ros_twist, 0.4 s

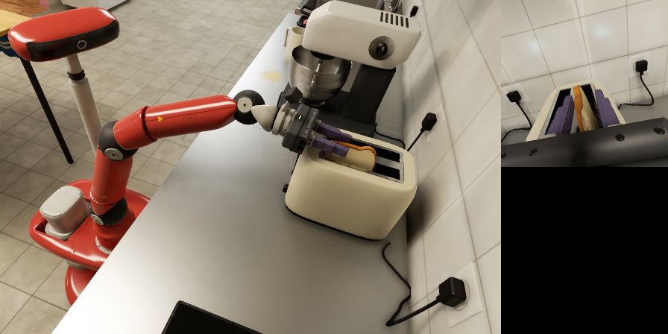R 705 75 1124, 100 -6 -6, -6 -100 1, 34. Camera 630 -462 1538, -15 68 -72, 94 32 11

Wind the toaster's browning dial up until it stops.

twist: {linear: {x: -0.023, y: 0.001, z: 0.011}, angular: {x: 0.00, y: 0.00, z: 0.00}}
gripper: {position: 0.034}
